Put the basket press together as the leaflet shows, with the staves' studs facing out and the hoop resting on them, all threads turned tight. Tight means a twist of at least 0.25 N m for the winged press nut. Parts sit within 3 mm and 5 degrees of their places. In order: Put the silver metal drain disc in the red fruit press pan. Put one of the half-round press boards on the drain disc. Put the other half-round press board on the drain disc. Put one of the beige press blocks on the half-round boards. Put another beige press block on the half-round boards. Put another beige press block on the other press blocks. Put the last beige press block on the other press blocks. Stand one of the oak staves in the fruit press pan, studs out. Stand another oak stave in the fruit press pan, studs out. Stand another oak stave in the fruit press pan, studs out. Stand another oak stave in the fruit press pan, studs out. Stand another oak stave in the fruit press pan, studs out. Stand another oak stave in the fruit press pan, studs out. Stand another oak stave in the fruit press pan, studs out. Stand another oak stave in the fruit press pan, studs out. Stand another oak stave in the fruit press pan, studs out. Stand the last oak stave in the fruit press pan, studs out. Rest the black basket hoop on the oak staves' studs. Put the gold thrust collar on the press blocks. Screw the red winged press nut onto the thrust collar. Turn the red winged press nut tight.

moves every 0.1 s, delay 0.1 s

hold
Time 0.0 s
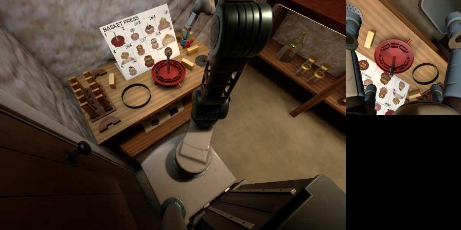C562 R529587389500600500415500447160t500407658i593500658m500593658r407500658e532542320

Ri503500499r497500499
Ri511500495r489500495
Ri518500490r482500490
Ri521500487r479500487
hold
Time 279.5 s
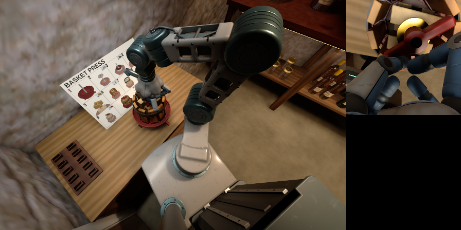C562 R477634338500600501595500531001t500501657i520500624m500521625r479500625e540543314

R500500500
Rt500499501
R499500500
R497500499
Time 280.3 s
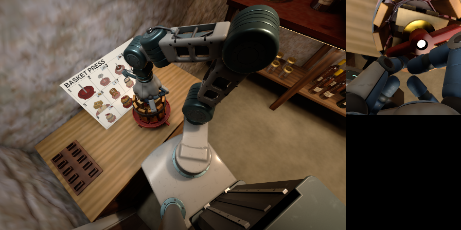C562 R475633337500600500595500531001t500501657i520500624m500521625r479500625e539543315

R493501498
R493500498
R494500498t500497501
R494500499
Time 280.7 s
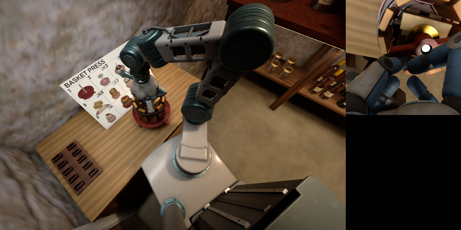C562 R472633336500600500595500531000t500502657i520500624m500521625r479500625e537543316

R493501500t500496502
R492501500t500495503
R492501500t500494503
R492500501t500492504
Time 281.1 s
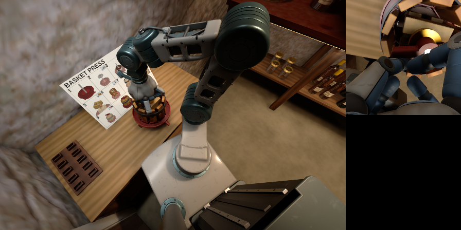C562 R470634336500600500595500531000t500504656i520500624m500521625r479500625e534543316

R492500501
R491500502t500491505
R490501502t500490505
R489501503t500489506
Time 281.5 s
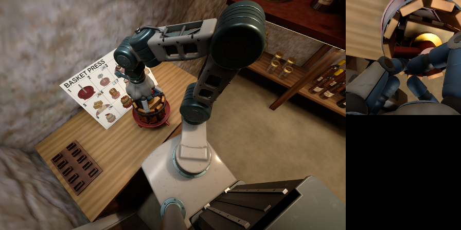C562 R468634336500600500595500531000t500504655i520500624m500521625r479500625e532543317

R499500500500500500500t500487507
R501500499t500486507
Rt500486506
hold
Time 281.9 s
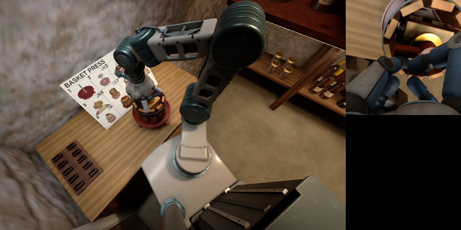C562 R468633336500600500595500531002t500500658i520500624m500521625r479500625e532543317

hold
hold
R505499501
R512496502
R511487502
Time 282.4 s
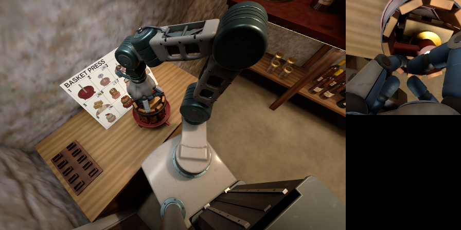C562 R470633336500600500595500531008t500494660i520500624m500521625r479500625e534543316

R506477501500500500500t500503499
R504470500503500502500t500508497
R507468500505500504500t500508496
R511472499507500505500t500505498
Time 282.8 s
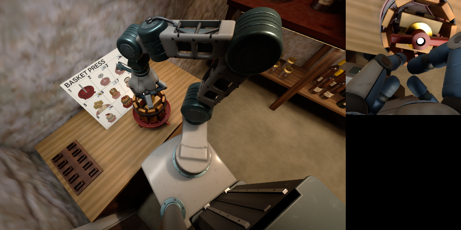C562 R473623337498600503595501531006t500496659i520500624m500521625r479500625e541544314

R512480500508500505500t500503499
R507490500
R503497500502500500500
hold
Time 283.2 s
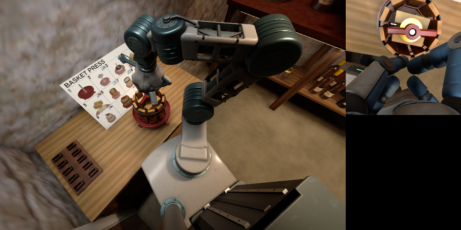C562 R476616337492599511595505531002t500500658i520500624m500521625r479500625e552548317

hold
hold
Rt500495502i502500504m500502504r498500504
Rt500472509i516500521m500515521r485500521
Rt500443509i543500534m500542533r458500533
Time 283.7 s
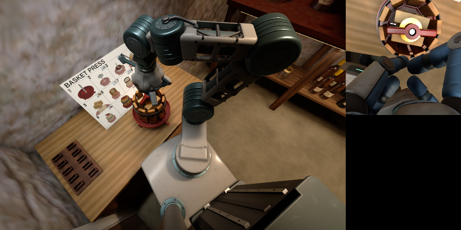C562 R477616337492599511595504531003t500499658i521500625m500521625r479500625e552548318

Rt500427500i560500528m500559528r441500528
Rt500439493i553500514m500553514r447500514
Rt500463491m500532502r468500502
Rt500482493i518500497m500518497r482500497
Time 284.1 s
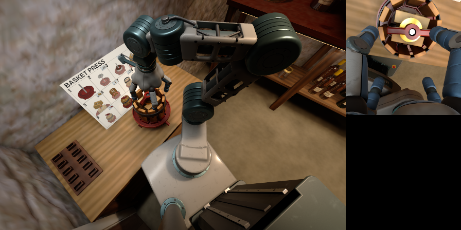C562 R477616337492599511595504531144t500418662i581500660m500581660r419500660e552548318

Rt500493497i509500498m500509498r491500498
hold
hold
hold
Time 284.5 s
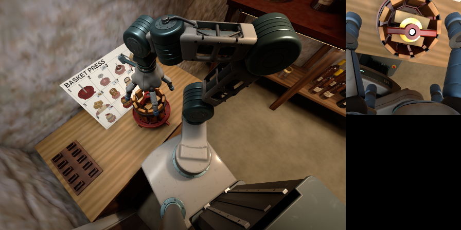C562 R477616337492599511595504531160t500407658i593500658m500593658r407500658e552548318

hold
hold
hold
hold
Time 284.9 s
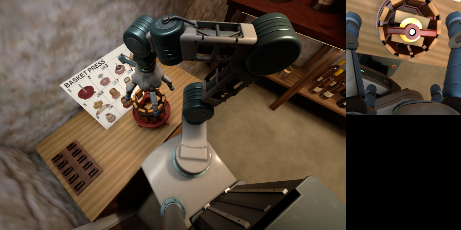C562 R477616337492599511595504531160t500407658i594500657m500594658r406500658e552548318

hold
hold
hold
hold
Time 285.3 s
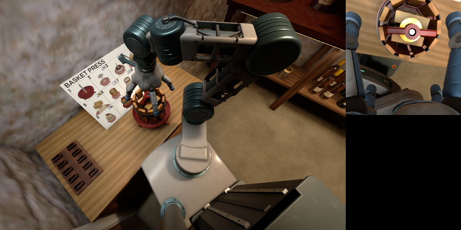C562 R477616337492599511595504531160t500407658i594500657m500594658r406500658e552548318

done
